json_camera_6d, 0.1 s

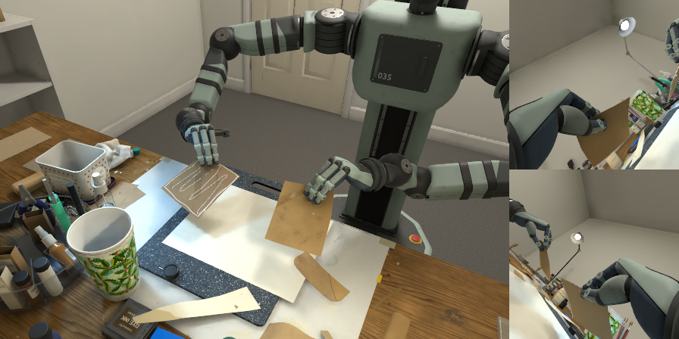R -87 -18 754, 29 86 -42, 15 -47 -87, 0, tips 14 31 106, 18 39 104, 4 39 106, -10 39 103. L 102 43 646, -79 60 -11, 36 60 71, 0, tips 12 -30 106, 18 -41 105, 3 -39 106, -10 -38 102. Camera 1307, 1 -80 -60
{"right": {"position": [-0.087, -0.018, 0.754], "rotation": [0.944, -0.192, 0.269, 0.151, -0.474, -0.868], "gripper": 0.000, "thumb": [0.014, 0.031, 0.106], "index": [0.018, 0.039, 0.104], "middle": [0.004, 0.039, 0.106], "ring": [-0.010, 0.039, 0.103]}, "left": {"position": [0.102, 0.043, 0.646], "rotation": [-0.497, -0.522, 0.693, 0.358, 0.605, 0.712], "gripper": 0.000, "thumb": [0.012, -0.030, 0.106], "index": [0.018, -0.041, 0.105], "middle": [0.003, -0.039, 0.106], "ring": [-0.010, -0.038, 0.102]}}

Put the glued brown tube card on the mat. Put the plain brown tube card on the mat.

{"right": {"position": [-0.072, 0.012, 0.726], "rotation": [0.879, -0.277, 0.390, 0.221, -0.488, -0.845], "gripper": 0.000, "thumb": [0.014, 0.048, 0.100], "index": [0.017, 0.031, 0.101], "middle": [0.004, 0.034, 0.103], "ring": [-0.010, 0.039, 0.102]}, "left": {"position": [0.055, 0.057, 0.645], "rotation": [-0.444, -0.541, 0.714, 0.379, 0.609, 0.697], "gripper": 0.000, "thumb": [0.014, -0.047, 0.100], "index": [0.017, -0.033, 0.102], "middle": [0.004, -0.034, 0.103], "ring": [-0.010, -0.039, 0.102]}}
